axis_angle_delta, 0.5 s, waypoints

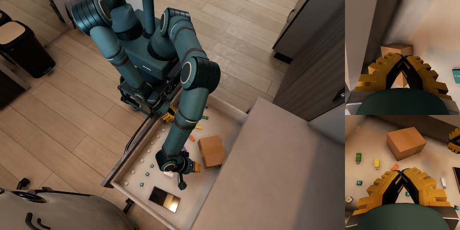R 318 358 184, -6 84 -53, 90 28 34, 0. L 466 562 149, -32 59 -74, 34 -66 -67, 0. Camera 639 516 974, -37 -20 -90, -54 84 4

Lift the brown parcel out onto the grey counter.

right position: -3.9 9.2 -7.3; rotation: -0.70 -0.19 0.69 1.0; gripper: 0.0
left position: 0.0 3.6 -5.6; rotation: 0.57 0.51 0.65 31.6
